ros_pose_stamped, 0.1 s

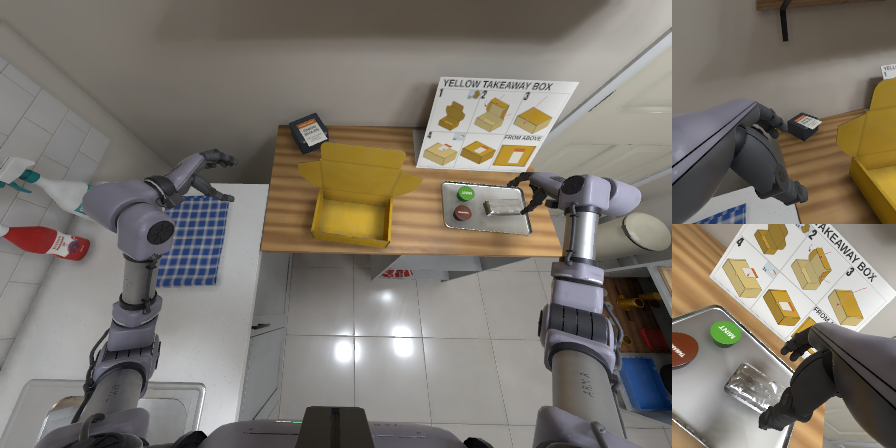R 570 -586 101, 0 0 -100, 100 7 0, 85, tips 15 -3 124, 25 97 126, 5 97 125, -11 40 66, -27 38 60. L 519 274 259, 22 -51 -83, -97 -5 -23, 79, tips 15 0 125, 25 -94 125, 5 -94 125, -15 -94 122, -38 -94 107. Base. Head 1 69. Camera 216 1 744, 36 1 -93, 2 -100 0
right_pose: {position: {x: 0.5704, y: -0.5858, z: 0.1006}, orientation: {x: 0.682, y: 0.732, z: 0.000, w: 0.001}}
right_gripper: {position: 0.0851}
right_thumb: {thumb_x: 0.0152, thumb_y: -0.0032, thumb_z: 0.1245}
right_index: {index_x: 0.0251, index_y: 0.0969, index_z: 0.1257}
right_middle: {middle_x: 0.0050, middle_y: 0.0969, middle_z: 0.1254}
right_ring: {ring_x: -0.0113, ring_y: 0.0399, ring_z: 0.0660}
right_little: {little_x: -0.0270, little_y: 0.0376, little_z: 0.0597}
left_pose: {position: {x: 0.5192, y: 0.2738, z: 0.2586}, orientation: {x: 0.672, y: -0.683, z: 0.268, w: 0.104}}
left_gripper: {position: 0.0794}
left_thumb: {thumb_x: 0.0150, thumb_y: 0.0003, thumb_z: 0.1245}
left_index: {index_x: 0.0248, index_y: -0.0941, index_z: 0.1253}
left_middle: {middle_x: 0.0050, middle_y: -0.0941, middle_z: 0.1252}
left_ring: {ring_x: -0.0150, ring_y: -0.0943, ring_z: 0.1217}
left_little: {little_x: -0.0379, little_y: -0.0936, little_z: 0.1074}
base: {forward: 0.0000, left: 0.0000, turn_left: 0.000}
head: {pan: 0.019, tilt: 1.200}

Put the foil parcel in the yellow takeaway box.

right_pose: {position: {x: 0.5695, y: -0.5888, z: 0.0596}, orientation: {x: 0.685, y: 0.729, z: 0.000, w: 0.001}}
right_gripper: {position: 0.0858}
right_thumb: {thumb_x: 0.0153, thumb_y: -0.0038, thumb_z: 0.1244}
right_index: {index_x: 0.0252, index_y: 0.0978, index_z: 0.1263}
right_middle: {middle_x: 0.0050, middle_y: 0.0971, middle_z: 0.1254}
right_ring: {ring_x: -0.0113, ring_y: 0.0399, ring_z: 0.0666}
right_little: {little_x: -0.0270, little_y: 0.0376, little_z: 0.0600}
left_pose: {position: {x: 0.5192, y: 0.2744, z: 0.2585}, orientation: {x: 0.672, y: -0.683, z: 0.268, w: 0.104}}
left_gripper: {position: 0.0797}
left_thumb: {thumb_x: 0.0151, thumb_y: 0.0007, thumb_z: 0.1245}
left_index: {index_x: 0.0250, index_y: -0.0941, index_z: 0.1253}
left_middle: {middle_x: 0.0050, middle_y: -0.0942, middle_z: 0.1252}
left_ring: {ring_x: -0.0153, ring_y: -0.0941, ring_z: 0.1217}
left_little: {little_x: -0.0383, little_y: -0.0935, little_z: 0.1076}
